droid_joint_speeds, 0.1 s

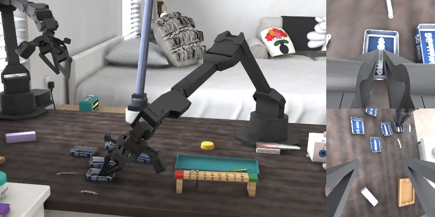R joints 51 -12 110 2 47 135, 313 -146 945, 34 46 -82, 92 0 39, 66. L joints 32 43 73 -139 -45 -73, 518 71 732, 9 -60 -79, -99 -16 0, 7. Camera 1508 486 1203, -93 -24 -26, -26 97 2

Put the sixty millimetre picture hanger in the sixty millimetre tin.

[0.00, 0.00, 0.00, 0.00, 0.00, 0.00, 0.00, -0.01, -0.25, 0.00, 0.03, -0.16, -0.01, 0.96]
